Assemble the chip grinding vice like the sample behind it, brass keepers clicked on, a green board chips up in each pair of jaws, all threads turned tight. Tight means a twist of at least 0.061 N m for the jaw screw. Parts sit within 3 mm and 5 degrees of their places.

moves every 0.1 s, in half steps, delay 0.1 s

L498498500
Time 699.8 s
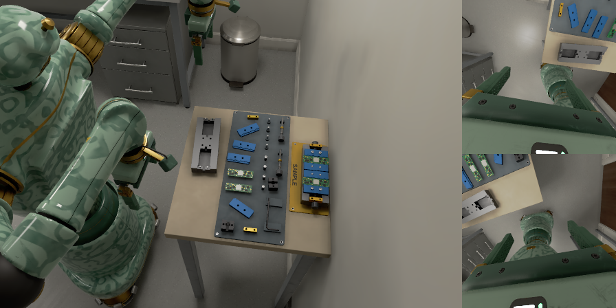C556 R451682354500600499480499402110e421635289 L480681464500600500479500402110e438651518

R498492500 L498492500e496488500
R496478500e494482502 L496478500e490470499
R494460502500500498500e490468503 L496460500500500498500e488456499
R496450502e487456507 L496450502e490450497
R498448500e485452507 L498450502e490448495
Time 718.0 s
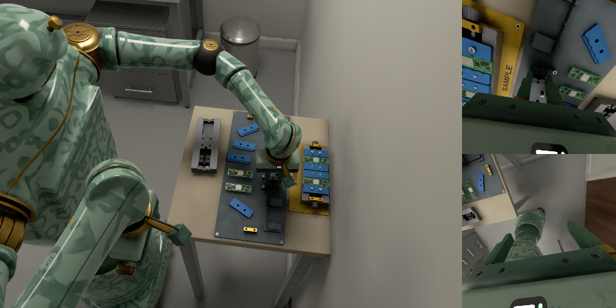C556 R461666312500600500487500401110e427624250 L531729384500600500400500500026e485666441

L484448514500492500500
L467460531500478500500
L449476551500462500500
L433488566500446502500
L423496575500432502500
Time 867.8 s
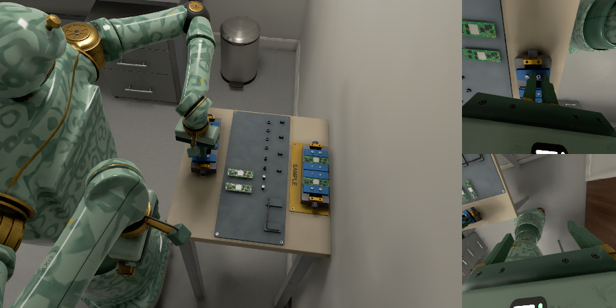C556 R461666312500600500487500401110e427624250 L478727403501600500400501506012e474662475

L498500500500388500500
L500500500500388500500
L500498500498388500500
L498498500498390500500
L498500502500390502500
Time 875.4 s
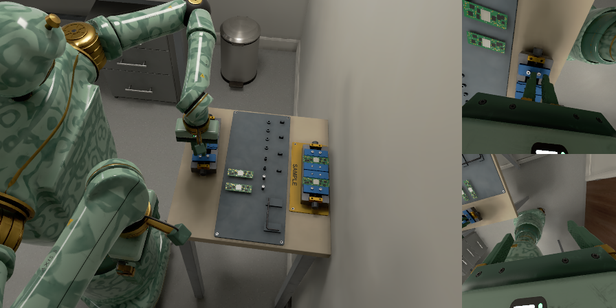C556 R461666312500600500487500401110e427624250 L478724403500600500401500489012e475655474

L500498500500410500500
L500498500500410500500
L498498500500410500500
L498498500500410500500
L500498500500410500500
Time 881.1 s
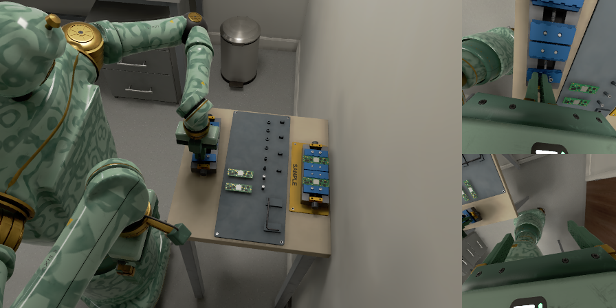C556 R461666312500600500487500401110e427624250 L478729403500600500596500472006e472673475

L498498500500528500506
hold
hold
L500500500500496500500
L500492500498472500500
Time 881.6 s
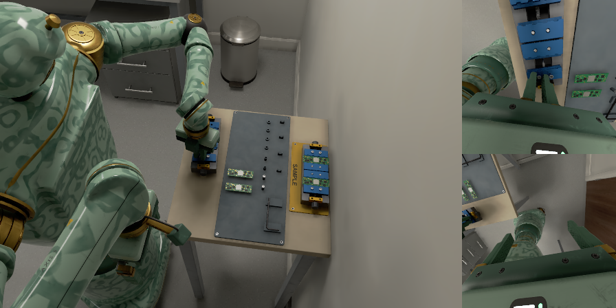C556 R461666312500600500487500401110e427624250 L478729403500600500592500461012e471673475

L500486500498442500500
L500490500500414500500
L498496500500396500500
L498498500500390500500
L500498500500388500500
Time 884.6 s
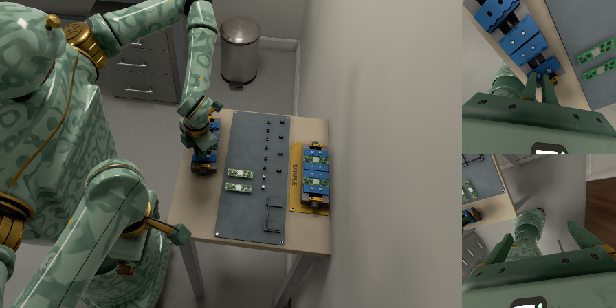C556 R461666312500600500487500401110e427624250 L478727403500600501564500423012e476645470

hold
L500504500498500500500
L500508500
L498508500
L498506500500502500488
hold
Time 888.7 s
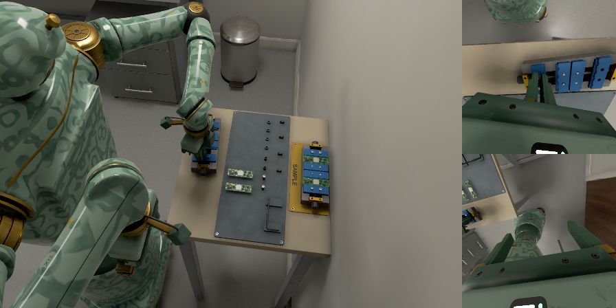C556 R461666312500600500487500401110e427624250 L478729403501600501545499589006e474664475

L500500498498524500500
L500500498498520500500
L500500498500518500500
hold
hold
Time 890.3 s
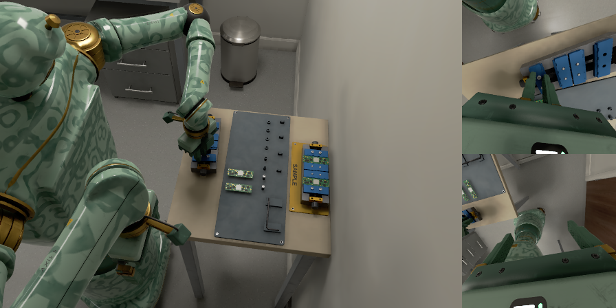C556 R461666312500600500487500401110e427624250 L478729403501600501560499580012e474665475

L498494500498482500500
L498486500498454500500
L502486498500426500500
L506492499500404500500
L508498499500394500500
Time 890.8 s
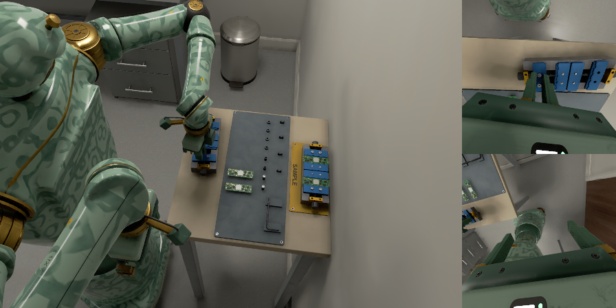C556 R461666312500600500487500401110e427624250 L479727403501600501511499599012e474661475

L508500499500392500500
L508498499500390500500
L508498501498390498500
L508500501500390498500
L506500499500392500500
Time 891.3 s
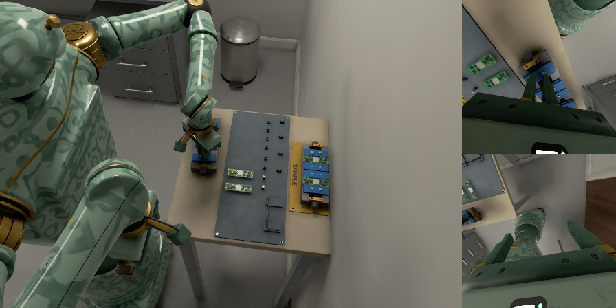C556 R461666312500600500487500401110e427624250 L481727403501600501420500560012e475656473

L506500499498390500500
L508500499498390500500
L508498499500390500500
L508498501500390500500
L506498501500390500500
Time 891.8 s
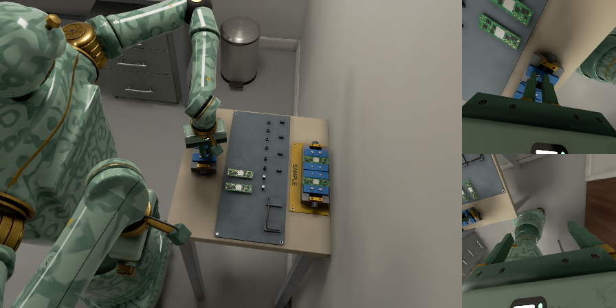C556 R461666312500600500487500401110e427624250 L484727403501600501408501460012e476651472

L502500500500390500500
L498500500500390500500
L498498500498390500500
L498500500498390500500
L498500500500392500500
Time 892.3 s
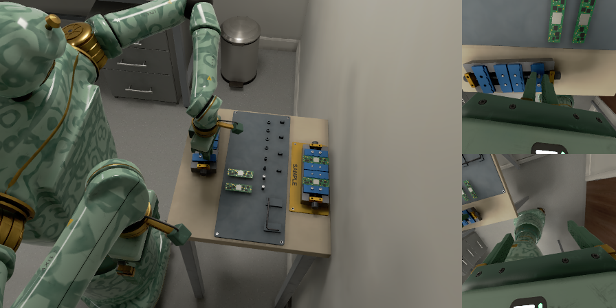C556 R461666312500600500487500401110e427624250 L484727403500600500489500401012e476646470

L500498500500390500500
L500498500500390500500e502474488
L500500500500418500500
L498500500500464500500
hold
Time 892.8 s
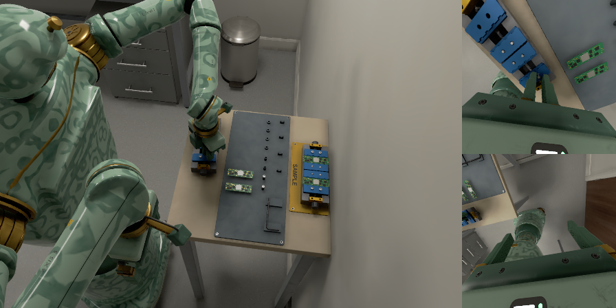C556 R461666312500600500487500401110e427624250 L484727403500600501563501422012e477641468

hold
hold
L500502500
L500506502498500500500
hold
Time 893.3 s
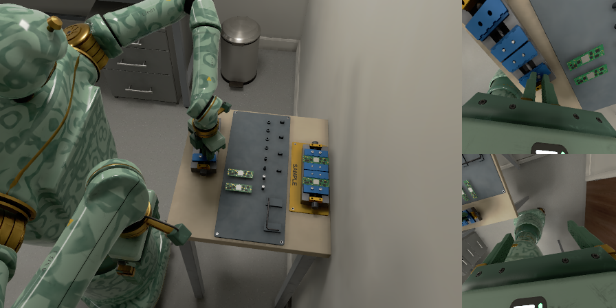C556 R461666312500600500487500401110e427624250 L484728403500600500563500422012e477642468

L498502500500500500488
L498502500
hold
hold
L500500500500508500500
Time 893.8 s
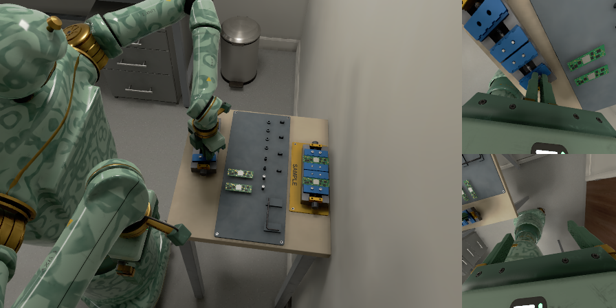C556 R461666312500600500487500401110e427624250 L484728403500600500563500422006e477642468

L500500500500544500500
L498500500500582500500
L498500500500602500500
L500500500500610500500
L500500500500616500500
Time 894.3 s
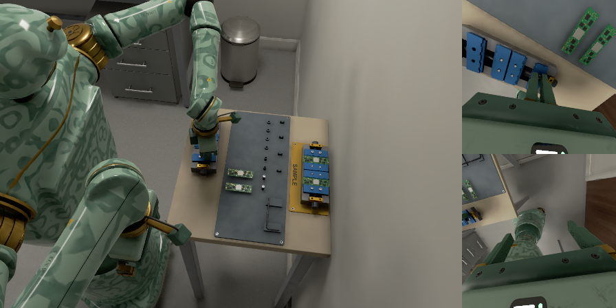C556 R461666312500600500487500401110e427624250 L484728403500600500493500400006e477646470

L500500500500616500500
L500500500500616500500
L500500500500616500500
L500500500500616500500
L500500500500616500500
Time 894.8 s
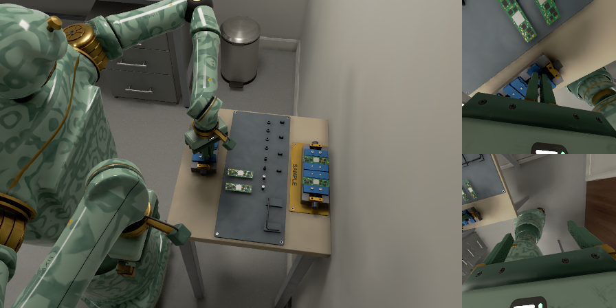C556 R461666312500600500487500401110e427624250 L484728403500600501408500461006e476652472

L500500500500616500500
L500500500500614498500
L498500500500616498500
L498500500500616500500
L498500500502616500500
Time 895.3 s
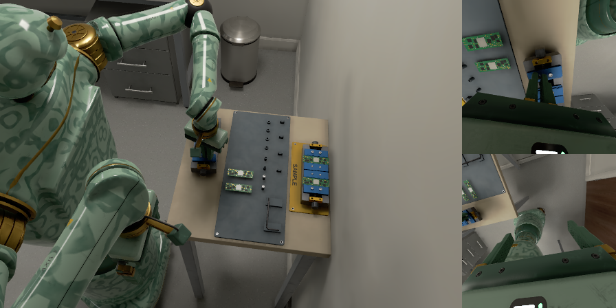C556 R461666312500600500487500401110e427624250 L484728403501600501425500566006e476657473

L498500500502614500500
L500500500500616500500
L500500500500616500500
L498500500500616500500
L498500500500616500500
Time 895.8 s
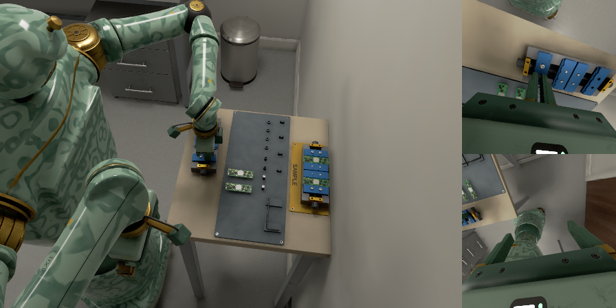C556 R461666312500600500487500401110e427624250 L484728403501600500525499597006e475663474

L498500500500616500500
L498500500500616500500
L500498500502614500500
L500498500502614500500
L498500500500608500500
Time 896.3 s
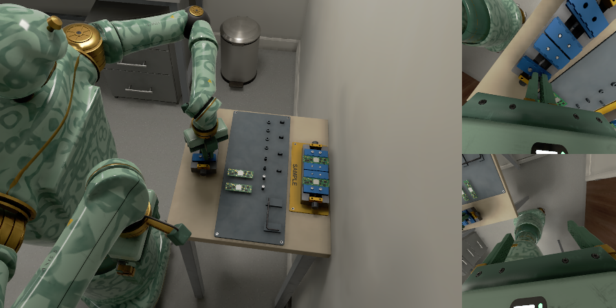C556 R461666312500600500487500401110e427624250 L484728403501600500598499522006e474668474

L498500500500600500500
L500498500500580500500
L500498500500554500510
L500500500500528500506
hold
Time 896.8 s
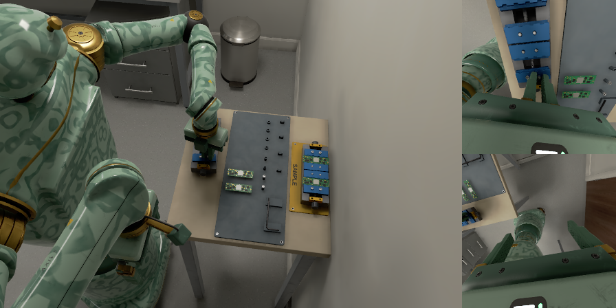C556 R461666312500600500487500401110e427624250 L484728403500600500591499459012e473671475

hold
L498498500500494500500
L498496500500470500500
L500496500500442500500
L500496500500416500500
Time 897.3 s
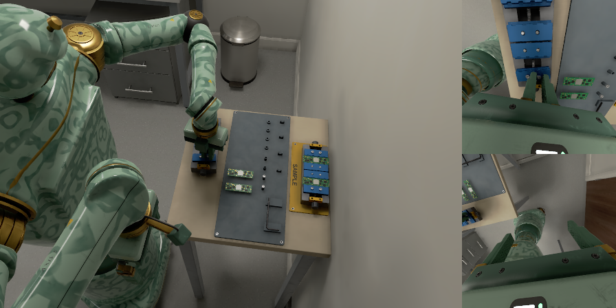C556 R461666312500600500487500401110e427624250 L484728403500600500598499481012e473670475

L500498500500396500500
L500500502500390500500
L500500502500388500500
L498498500498388498500
L498498500498388498500
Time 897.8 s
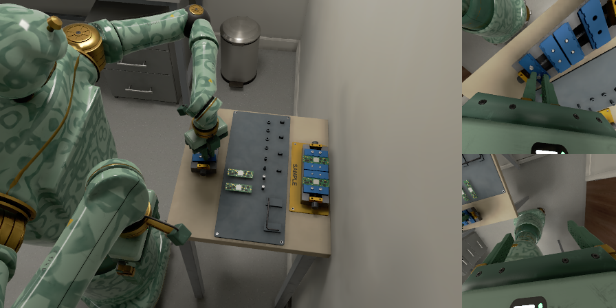C556 R461666312500600500487500401110e427624250 L484728403501600500567499574012e474665474

L498500500500388500500
L500500500500388500500
L500500500500388500500
L498498502500388500500
L498498500498388500500
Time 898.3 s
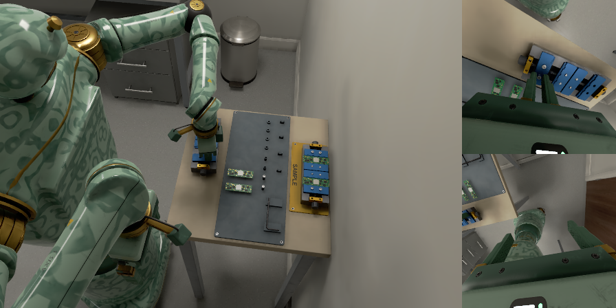C556 R461666312500600500487500401110e427624250 L484728403501600501468499595012e475660473

L498500500498388500500
L500500500500390500500
L500498500500388500500e503474492
L498498500500388500500
L498500502500388500500
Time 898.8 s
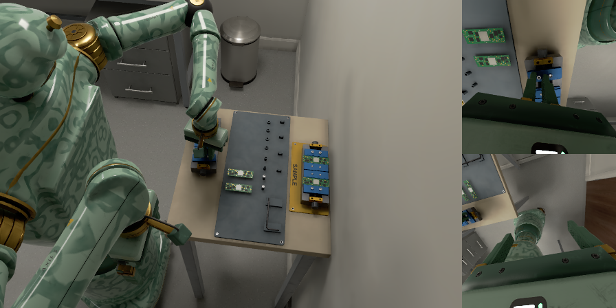C556 R461666312500600500487500401110e427624250 L484728403501600501401500517012e476654472

L500500502498388500500
L502498500498388500500
L498498500500388500500
L498500500500388500500
L500500500498388500500
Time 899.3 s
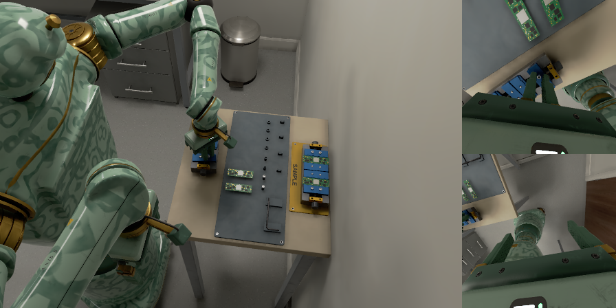C556 R461666312500600500487500401110e427624250 L484728403500600501437501422012e476649471

L500500500498388500500
L498498500500388502500
L498498500500388502500
L500498500500390500500
L498500500500396500500
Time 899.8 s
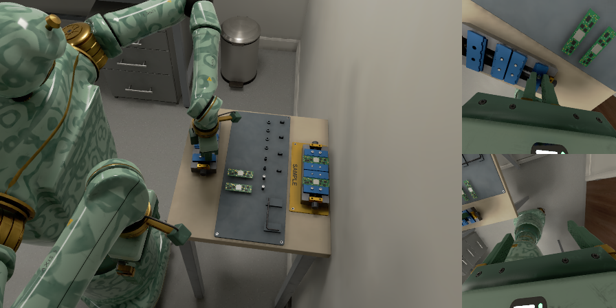C556 R461666312500600500487500401110e427624250 L484728403500600500538500407012e477644469

L498500500500436500500
L500498500500478500500
hold
hold
L500502502500500498500
L500504502
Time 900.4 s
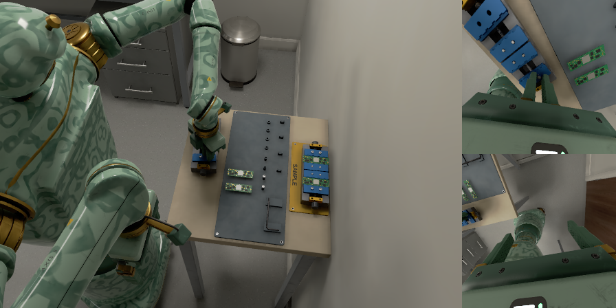C556 R461666312500600500487500401110e427624250 L484728403500600500563500422012e477642468

hold
L498502500498500500488
hold
hold
hold
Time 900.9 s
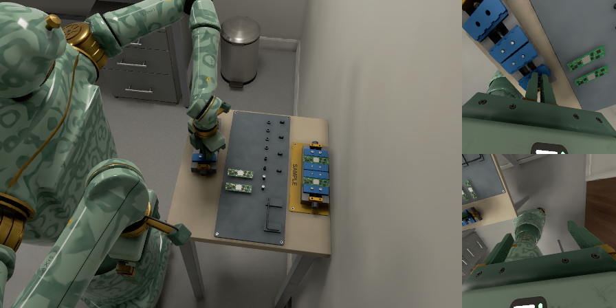C556 R461666312500600500487500401110e427624250 L484728403501600499563499422007e477643469

L498500500500508500500
L498500500500544500500
L498500500500582500500
L498500500500602500500
L498500500502612500500
